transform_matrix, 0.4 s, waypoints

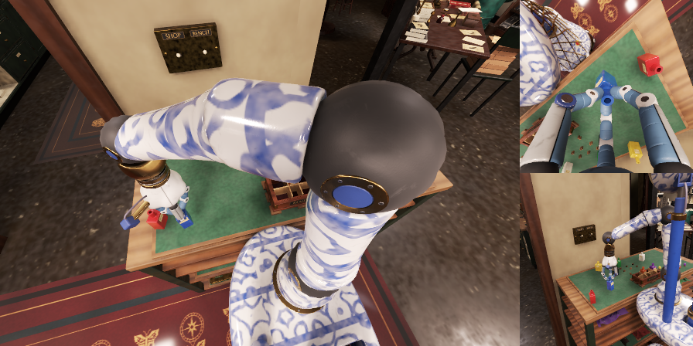R 278 277 180, -1 3 -100, 93 36 0, 11, tips 0 -13 147, 13 8 147, -11 6 146. Base. Head -15 55. Camera 10 132 662, 55 -15 -82, -26 -97 0
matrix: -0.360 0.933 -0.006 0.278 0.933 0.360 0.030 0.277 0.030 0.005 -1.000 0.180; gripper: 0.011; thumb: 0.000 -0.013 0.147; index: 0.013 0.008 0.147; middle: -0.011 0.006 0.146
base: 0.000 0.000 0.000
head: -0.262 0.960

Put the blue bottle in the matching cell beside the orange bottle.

matrix: -0.240 0.970 -0.022 0.287 0.968 0.241 0.071 0.176 0.074 -0.004 -0.997 0.198; gripper: 0.000; thumb: 0.000 -0.001 0.141; index: -0.003 -0.004 0.137; middle: 0.003 -0.001 0.138
